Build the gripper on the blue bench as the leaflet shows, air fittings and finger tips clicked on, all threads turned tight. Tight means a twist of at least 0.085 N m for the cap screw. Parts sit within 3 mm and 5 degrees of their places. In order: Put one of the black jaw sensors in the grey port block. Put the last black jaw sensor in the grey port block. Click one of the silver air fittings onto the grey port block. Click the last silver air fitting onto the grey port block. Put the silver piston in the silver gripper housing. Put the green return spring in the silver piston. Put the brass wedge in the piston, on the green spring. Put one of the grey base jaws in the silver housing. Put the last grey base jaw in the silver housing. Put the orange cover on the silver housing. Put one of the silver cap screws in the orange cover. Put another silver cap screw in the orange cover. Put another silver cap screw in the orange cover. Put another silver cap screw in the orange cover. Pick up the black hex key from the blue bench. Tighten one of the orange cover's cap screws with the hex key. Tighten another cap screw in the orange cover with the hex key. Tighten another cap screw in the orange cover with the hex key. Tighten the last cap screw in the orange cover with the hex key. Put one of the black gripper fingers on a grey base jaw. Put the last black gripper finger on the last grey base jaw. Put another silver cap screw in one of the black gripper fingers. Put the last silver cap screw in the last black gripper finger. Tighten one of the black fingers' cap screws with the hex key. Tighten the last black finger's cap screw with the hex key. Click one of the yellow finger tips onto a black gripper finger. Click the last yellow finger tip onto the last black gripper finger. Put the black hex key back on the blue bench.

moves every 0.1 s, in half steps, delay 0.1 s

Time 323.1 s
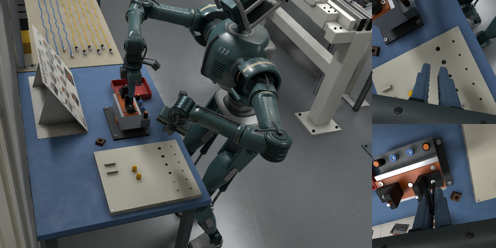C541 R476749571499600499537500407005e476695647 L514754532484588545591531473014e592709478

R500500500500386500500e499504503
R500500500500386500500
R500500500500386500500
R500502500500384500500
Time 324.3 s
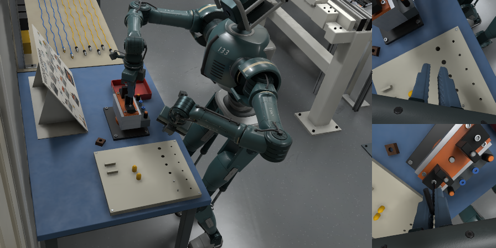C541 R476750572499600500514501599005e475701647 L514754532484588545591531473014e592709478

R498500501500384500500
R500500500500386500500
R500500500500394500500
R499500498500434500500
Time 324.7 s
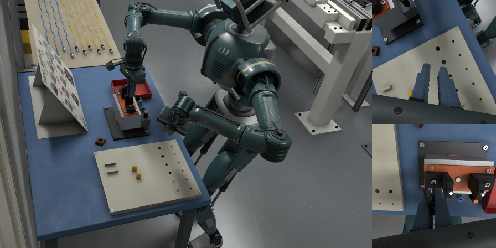C541 R476750572499600500434500575005e475702647 L514754532484588545591531473014e592709478

R500500500500476500500
hold
R500500500
hold
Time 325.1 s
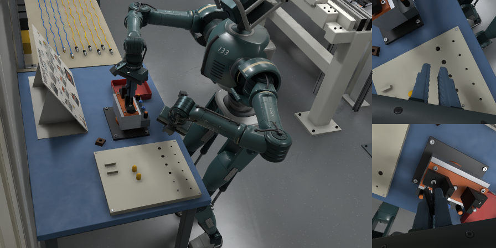C541 R476750572499600500415499552005e475703647 L514754532484588545591531473014e592709478

R500504500
R500510500
R500514500
R500512500498506501500
R500510500500544500500
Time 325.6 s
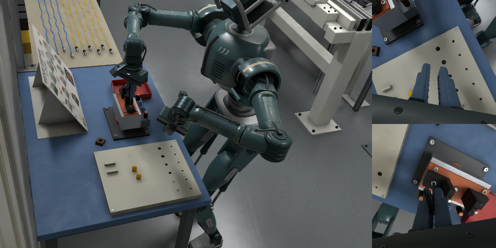C541 R476751572499600500415500552005e475704647 L514754532484588545591531473014e592709478

R500510500500586500500
R500504500500606500500
R500504500500610500500
R500504500502610499500
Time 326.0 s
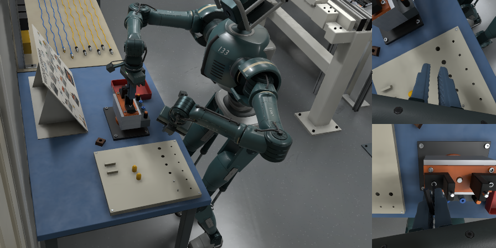C541 R476752572499600499454500589005e475703647 L514754532484588545591531473014e592709478

R500504500502608499500
R500504500500610500500
R500504500500610500500
R500504500500608500500
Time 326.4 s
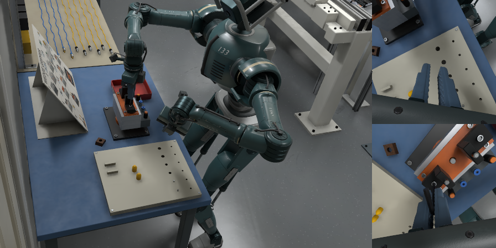C541 R476752572499600500534501594005e475703647 L514754532484588545591531473014e592709478

R500504500500608500500e501490502
R500504500500610500500
R500504500500612500500
R500504500500610500500
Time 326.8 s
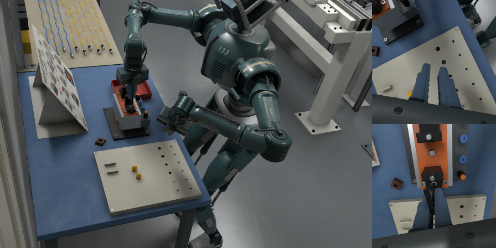C541 R476752572499600500592501539005e475701647 L514754532484588545591531473014e592709478

R500504500500610500500
R499504498500608500500
R499504498500610500500
R499504498500610500500
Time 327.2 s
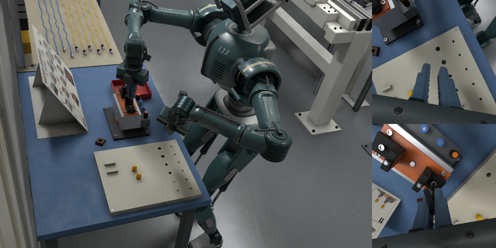C541 R476752572499600500591501458005e475699647 L514754532484588545591531473014e592709478

R499504498500610500500
R499504498500610500500
R499504498500610500500
R499504498500610500500
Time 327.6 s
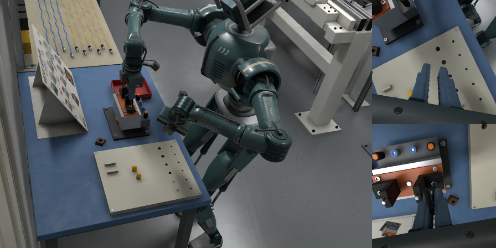C541 R476752572499600500530500405005e476698647 L514754532484588545591531473014e592709478

R499504498500610500500e503484505
R499504498498610501500
R500504500500610500500
R500504500500610500500
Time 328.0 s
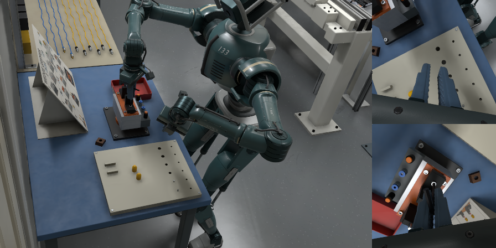C541 R476752572499600500450499413005e476695647 L514754532484588545591531473014e592709478

R499504498500602500500
R499504498500562500500
R499504498500524500500
hold
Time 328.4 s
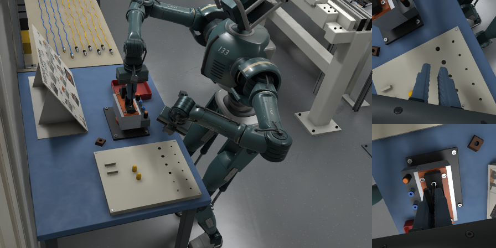C541 R476752572499600500407499464005e477693647 L514754532484588545591531473014e592709478

hold
R500494500498480501500
R500484500498456501500
R499486498500426500500
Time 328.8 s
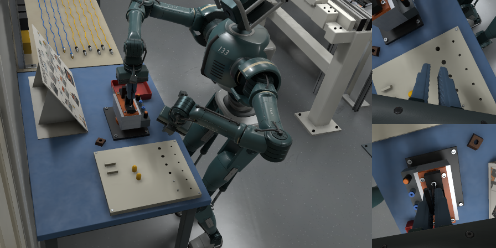C541 R476752572499600500408499461005e477693647 L514754532484588545591531473014e592709478

R499494498500400500500
R500500500500388500500
R500500500500386500500
R502500499500386500500
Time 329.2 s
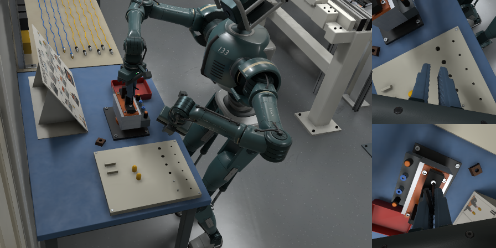C541 R476750571499600500454499411005e476694647 L514754532484588545591531473014e592709478

R500500500500386500500
R500500500498386501500
R500500500498386501500
R500500500500386500500
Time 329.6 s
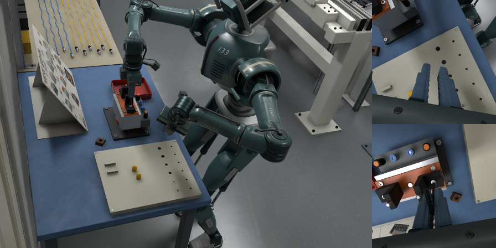C541 R476750571499600500538500408005e476697647 L514754532484588545591531473014e592709478

R501500502500386500500
R501500502500386500500
R500500500500386500500
R500500500500384500500e500502500
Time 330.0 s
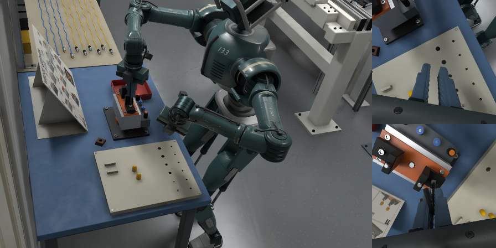C541 R476750572499600500595501469005e475699647 L514754532484588545591531473014e592709478

R500500500500386500500
R500500500498386501500
R500500500500388500500
R500500500500386500500
